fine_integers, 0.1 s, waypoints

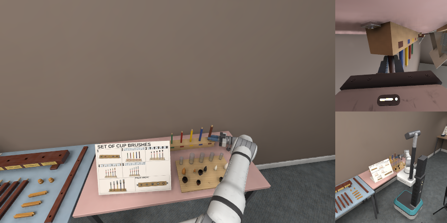R 646 -350 82, 56 82 -15, -82 57 0, 16. Base. Camera 10 131 819, 81 -18 -56, -22 -98 0
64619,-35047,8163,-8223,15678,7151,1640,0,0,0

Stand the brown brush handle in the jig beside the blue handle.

64616,-35057,7892,-8349,15654,7179,2740,-106,0,0
